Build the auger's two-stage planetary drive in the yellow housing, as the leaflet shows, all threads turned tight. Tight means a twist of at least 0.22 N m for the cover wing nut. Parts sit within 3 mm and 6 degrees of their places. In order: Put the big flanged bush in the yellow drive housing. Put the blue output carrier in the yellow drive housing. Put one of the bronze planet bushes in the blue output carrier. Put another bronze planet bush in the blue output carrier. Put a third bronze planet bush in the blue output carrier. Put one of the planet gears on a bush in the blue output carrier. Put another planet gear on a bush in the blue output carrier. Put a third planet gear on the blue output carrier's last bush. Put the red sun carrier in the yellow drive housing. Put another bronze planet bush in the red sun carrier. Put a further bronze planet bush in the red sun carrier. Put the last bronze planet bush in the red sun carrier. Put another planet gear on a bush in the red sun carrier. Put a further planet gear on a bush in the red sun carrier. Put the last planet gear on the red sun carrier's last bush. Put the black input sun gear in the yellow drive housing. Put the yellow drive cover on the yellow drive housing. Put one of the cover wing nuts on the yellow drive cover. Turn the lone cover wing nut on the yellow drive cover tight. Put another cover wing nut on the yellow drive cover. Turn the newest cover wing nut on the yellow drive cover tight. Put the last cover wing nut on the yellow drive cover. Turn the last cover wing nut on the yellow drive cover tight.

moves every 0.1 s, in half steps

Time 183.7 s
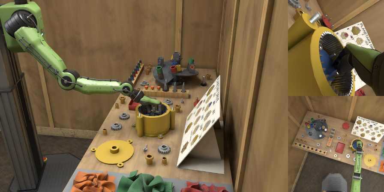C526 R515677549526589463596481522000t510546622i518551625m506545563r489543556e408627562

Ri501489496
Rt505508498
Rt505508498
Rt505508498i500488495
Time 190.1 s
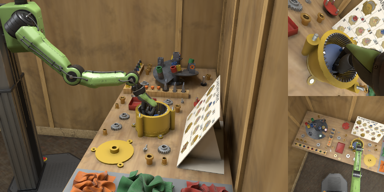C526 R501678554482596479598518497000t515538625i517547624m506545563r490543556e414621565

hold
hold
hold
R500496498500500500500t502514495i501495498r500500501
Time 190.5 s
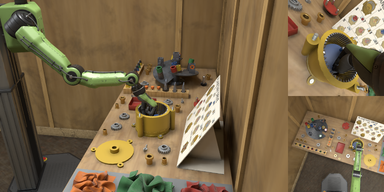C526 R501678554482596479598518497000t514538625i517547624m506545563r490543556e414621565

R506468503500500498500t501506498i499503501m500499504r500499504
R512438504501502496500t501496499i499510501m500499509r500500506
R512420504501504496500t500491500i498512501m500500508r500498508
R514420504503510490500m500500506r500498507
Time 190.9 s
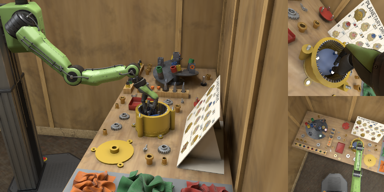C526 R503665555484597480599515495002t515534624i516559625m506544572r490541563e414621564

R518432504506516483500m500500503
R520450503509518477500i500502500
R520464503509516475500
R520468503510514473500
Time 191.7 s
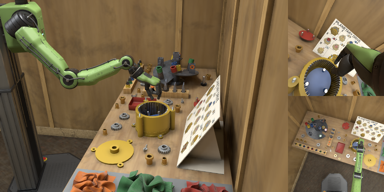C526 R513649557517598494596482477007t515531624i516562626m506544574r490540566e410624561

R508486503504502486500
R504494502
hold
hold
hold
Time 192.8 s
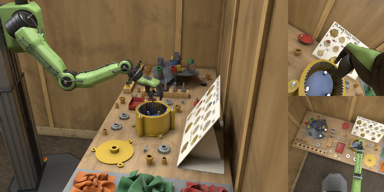C526 R514653558525597495594475478013t515527624i515566626m507544574r490540566e408627561

R507576509497490490500i500502500
R507570507497492492500
R506552503
R506534499500498498500
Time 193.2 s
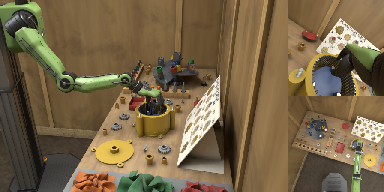C526 R516666559529595495594470483014t515526624i515567626m507544574r490540566e405629563

R506524497
R506518497
R504518497
R504518497
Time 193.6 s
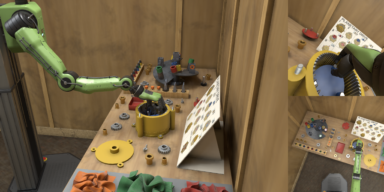C526 R517671558530595495594470483014t515526624i515567626m507544574r490540566e406628563

R502516496
R502508498
hold
R500500500
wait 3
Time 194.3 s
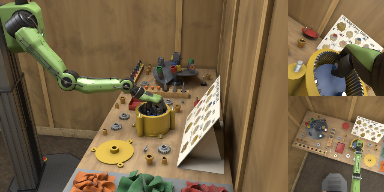C526 R517672558530595495594470483014t515526624i515567626m507544574r490540566e407628563

hold
Rt500505500i500494500
hold
Rt500505500i500494500
Rt500504500i501494500
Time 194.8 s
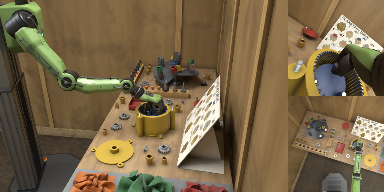C526 R517672558530595495594470483006t515531624i515561626m507544574r490540566e407628563

Rt500504500i501494500
Rt500504500i501494500
Rt500504499i501494498
Rt501513495i502486494m500500498r500500497
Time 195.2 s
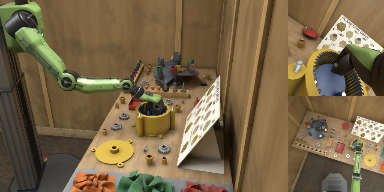C526 R517672558530595495594470483003t515533625i516558626m506544574r490540566e407628563

Rt502521492i504478490m500500497
Rt502523491i504477489m500500497r500500497
Rt502523491i504477489m500500497r500500497
Rm500500497r500500497
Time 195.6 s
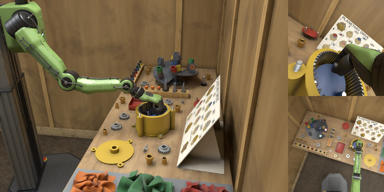C526 R518672558530595495594470483001t516534624i518557625m507544570r490540562e407628563

Rm500500497r500500497
Rm500500497r500501497
hold
Rt502523491m500500497r500501497
hold
R500498502m500500497r500501498
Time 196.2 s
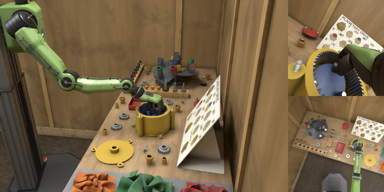C526 R517672558530595495594470483001t516534624i519557625m507544565r490542557e407628563

hold
hold
R498494502
R496492499500500498500
R496490499
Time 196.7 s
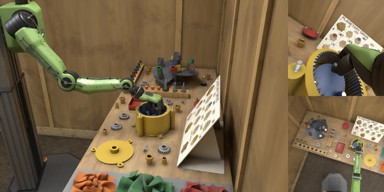C526 R517672557530595495594470483001t517534624i519556625m507544563r490542556e406628563

R496488499
R494488499500500500500
R494490499
R492492499
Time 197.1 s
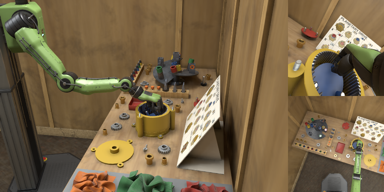C526 R516671557530595495594469482002t516533624i519556625m507544563r490542556e405629562

R492492499t503524490i502478490m500501499r500501500
R492492499500500502500
R492492499
hold
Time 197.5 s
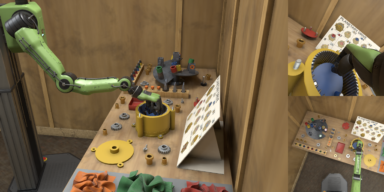C526 R515670557530595495594470482002t516533624i516556625m507545562r490543556e404630562

R496496499500500500500
hold
hold
hold
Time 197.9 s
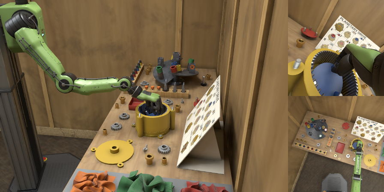C526 R515670556530595495593469482002t516533624i516556625m507545562r490543556e404630562

R500502500500500500500
R502506500500498498500
R504508501498498498500
R502506500
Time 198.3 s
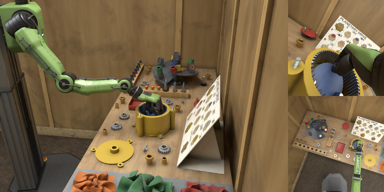C526 R516671556532595495593468483002t517534624i516557625m507545562r490543556e404630562

R502506498500500498500
R502504500501500496500
R504506501
R506506501498498498500
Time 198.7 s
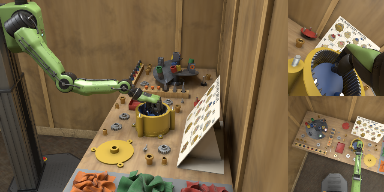C526 R516672556534594495593466483002t516534624i516557625m507545562r490543556e404629562

R506506501499498496500
R504506501
R504506499499498496500
R504504499t502522492
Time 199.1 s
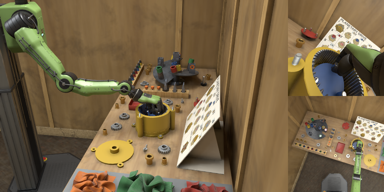C526 R517673556536593494592464485001t516535624i516557625m507545562r490543556e404630562

R506504497499500496500
R506504497501500496500
R506504497501500496500
R507506495499498496500
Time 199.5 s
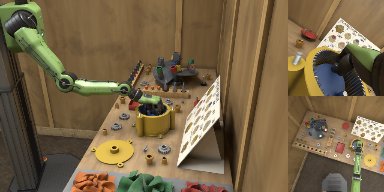C526 R518673556538592495591462485002t516534624i516557625m507545562r490543556e405629562

R507506495499498496500
R509506495499498496500
R509506495499498496500
R509504495499498496500
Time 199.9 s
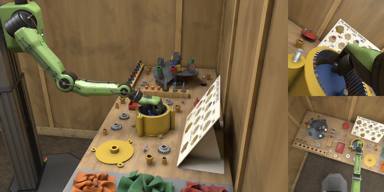C526 R519674556540591494590459487002t517534624i516557625m507545562r490543556e405629562

R507504495501500494500
R507504495501500494500
R507504495499498496500
R507506495499498496500t500522491i505476489
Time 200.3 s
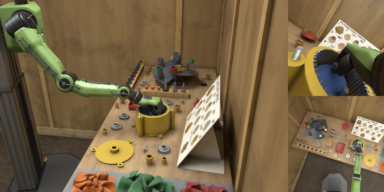C526 R519674556543590495589457487002t518534624i516557626m507545562r490543556e405629562

R507508495
R507508495499498496500
R507510495499498496500
R505512495t499521492
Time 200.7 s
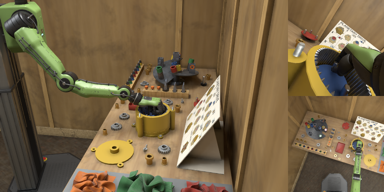C526 R520675556544589494589455488001t518535623i516558626m507545562r490543556e405629562

R504510497501500496500
R504506499501498494500
R502504500
R500506500
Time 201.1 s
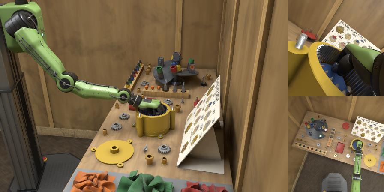C526 R520678556546589495588454489002t517535623i516558626m507545562r490543556e405629563

Rt498521492
hold
Rt498519493i505473488
R500502498
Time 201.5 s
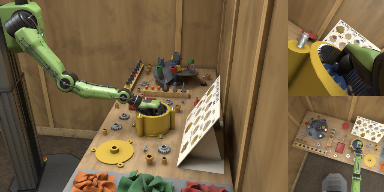C526 R520678556546589495588454488001t517536623i516559626m507545562r490543556e405629563

hold
hold
Rt498514496i503479492
Rt500505499i501493498
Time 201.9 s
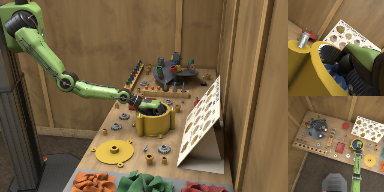C526 R520678556546589495588454488001t516536623i516560626m507545562r490543556e405629563

Rt500499500i500501500
Rt500498500i500501500
Rt500497500i500501499
hold
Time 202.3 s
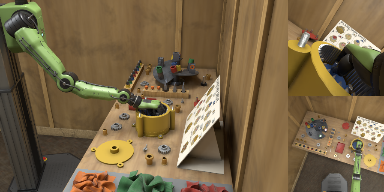C526 R520678556546588495588453489004t517535623i515563627m507545562r490543556e405629563

R500498498
R498486500
R496470503t499498500i500499500
R491452505501502504500t499499500
